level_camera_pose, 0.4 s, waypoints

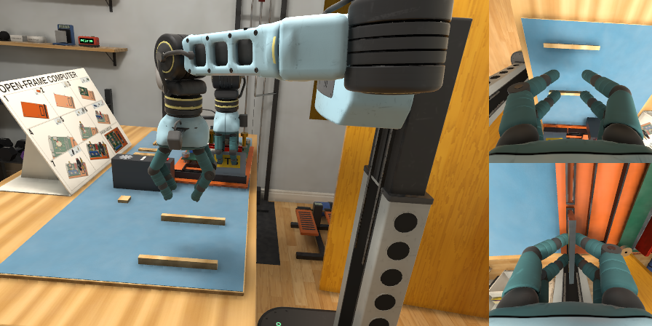R -27 310 854, 5 100 4, 5 -4 100, 0, tips 18 -7 130, 19 9 130, -19 8 131, -19 -7 131. L -91 255 539, 0 100 1, -100 0 0, 31, tips 19 24 131, 19 -23 131, -19 -24 131, -19 24 131. Base. Camera 396, 2 35 94, 100 -6 0
R493577463505600504505496600000t500500500i500500500m500500500r500500500 L477564385500600501400500500031t500500500i500500500m500500500r500500500 B500500500

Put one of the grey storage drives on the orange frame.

R494579463502600504506496600000t500527482i500458462m500456458r500542461 Lt500499500
